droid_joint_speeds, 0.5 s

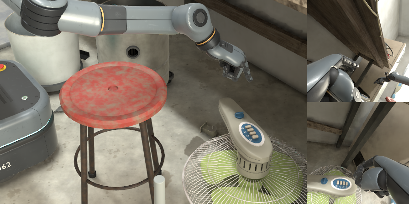R joints 10 75 -22 76 52 -45 54, 549 -660 455, 5 7 -100, 72 -69 -1, 0, tips 35 77 94, 29 106 123, 6 40 65, -13 37 60. L joints 5 36 -38 86 -25 49 124, 463 38 500, -26 -96 -9, -89 28 -36, 96, tips 17 13 122, 29 -106 124, 6 -107 125, -18 -107 121. Torso joints 256. Camera -207 -1402 1165, 45 66 -60, 82 -58 -2

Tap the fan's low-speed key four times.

[0.59, -0.24, -0.25, -0.74, 0.42, -0.17, -1.07, 1.00, 0.000, 0.000, 0.000, 0.000, 0.000, 0.000, 0.000, 0.000, 0.000, 0.000, 0.000, 0.000, 0.00, 0.00, 0.00, 0.00, 0.00, 0.00, 0.00, 0.00, 0.000, 0.000, 0.000, 0.000, 0.000, 0.000, 0.000, 0.000, 0.000, 0.000, 0.000, 0.000, 0.000]
